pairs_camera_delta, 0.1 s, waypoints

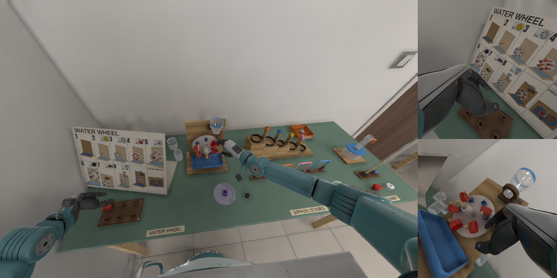R 62 49 722, -43 8 90, -51 -85 -16, 24, tips 15 20 124, 16 73 125, 6 43 74. L -394 225 534, 49 14 86, 83 22 -51, 24, tips 15 -20 124, 15 -74 125, 7 -44 74. Base. Head -6 46. Camera 1445, 0 -69 -72

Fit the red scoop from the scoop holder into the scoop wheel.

R: position x=+0 y=+0 z=-1 rotation rx=+0.0 ry=+0.0 rz=+0.1 grip=+1 thumb thumb_x=+0 thumb_y=-1 thumb_z=+0 index index_x=+0 index_y=+1 index_z=+1 middle middle_x=+0 middle_y=+0 middle_z=+0 | L: position x=-34 y=+25 z=+7 rotation rx=-6.0 ry=-7.5 rz=-15.2 grip=+1 thumb thumb_x=+0 thumb_y=+0 thumb_z=+0 index index_x=+0 index_y=+0 index_z=+0 middle middle_x=+0 middle_y=+0 middle_z=-1 | base forward=+0 left=-1 turn_left=+0.0 | head pan=-0.2 tilt=+0.1
